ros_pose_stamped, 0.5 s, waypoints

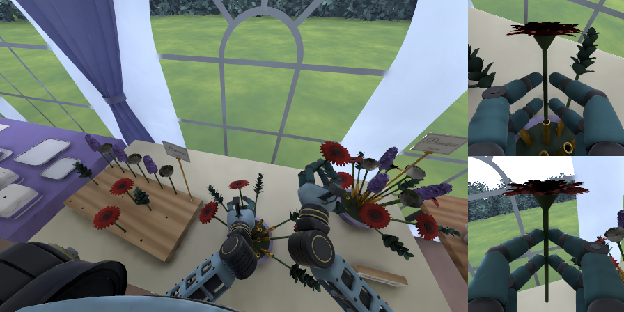R 468 -151 334, 98 -17 9, -15 -97 -19, 2, tips 18 -9 131, 19 9 131, -19 10 131, -19 -9 131. L 397 56 149, 84 12 -53, 25 -95 18, 7, tips 19 11 131, 19 -12 132, -19 -11 132, -19 11 132. Base. Camera 130 19 681, 67 17 -72, 24 -97 0
right_pose: {position: {x: 0.4677, y: -0.1510, z: 0.3337}, orientation: {x: -0.663, y: 0.122, z: -0.739, w: 0.005}}
right_gripper: {position: 0.0023}
right_thumb: {thumb_x: 0.0181, thumb_y: -0.0090, thumb_z: 0.1309}
right_index: {index_x: 0.0186, index_y: 0.0095, index_z: 0.1310}
right_middle: {middle_x: -0.0186, middle_y: 0.0098, middle_z: 0.1309}
right_ring: {ring_x: -0.0186, ring_y: -0.0091, ring_z: 0.1307}
left_pose: {position: {x: 0.3967, y: 0.0561, z: 0.1488}, orientation: {x: 0.861, y: 0.154, z: 0.484, w: 0.017}}
left_gripper: {position: 0.0065}
left_thumb: {thumb_x: 0.0187, thumb_y: 0.0109, thumb_z: 0.1312}
left_index: {index_x: 0.0186, index_y: -0.0118, index_z: 0.1317}
left_middle: {middle_x: -0.0186, middle_y: -0.0115, middle_z: 0.1316}
left_ring: {ring_x: -0.0186, ring_y: 0.0111, ring_z: 0.1318}
base: {forward: 0.0000, left: 0.0000, turn_left: 0.000}

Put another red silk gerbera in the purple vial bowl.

right_pose: {position: {x: 0.4600, y: -0.1159, z: 0.2847}, orientation: {x: -0.749, y: 0.135, z: -0.648, w: 0.012}}
right_gripper: {position: 0.0000}
right_thumb: {thumb_x: 0.0181, thumb_y: -0.0064, thumb_z: 0.1298}
right_index: {index_x: 0.0186, index_y: 0.0038, index_z: 0.1289}
right_middle: {middle_x: -0.0186, middle_y: 0.0056, middle_z: 0.1294}
right_ring: {ring_x: -0.0186, ring_y: -0.0053, ring_z: 0.1294}
left_pose: {position: {x: 0.3021, y: 0.0728, z: 0.1586}, orientation: {x: 0.800, y: 0.128, z: 0.585, w: -0.030}}
left_gripper: {position: 0.0168}
left_thumb: {thumb_x: 0.0187, thumb_y: 0.0153, thumb_z: 0.1308}
left_index: {index_x: 0.0186, index_y: -0.0164, index_z: 0.1313}
left_middle: {middle_x: -0.0186, middle_y: -0.0161, middle_z: 0.1312}
left_ring: {ring_x: -0.0186, ring_y: 0.0157, ring_z: 0.1314}
